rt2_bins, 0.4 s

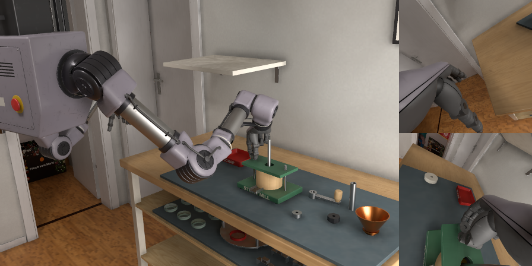R 551 -394 129, 0 0 -100, 77 64 0, 22, tips 14 29 124, 22 66 125, 5 65 124, -11 40 63, -27 37 56. L 555 281 150, 0 0 -100, -100 0 0, 96, tips 15 12 123, 26 -105 124, 5 -106 125, -16 -106 122, -40 -102 103. Base. Camera -636 -1012 641, 77 56 -30, 57 -82 -5

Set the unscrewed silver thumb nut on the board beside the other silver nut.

0 128 128 131 128 128 128 238 128 128 128 128 128 128 128 128 128 128 128 126 128 128 127 128 128 128 128 128 128 0 128 128 128 128 128 128 128 128 128 128 128 128 128 128 128 128 128 128
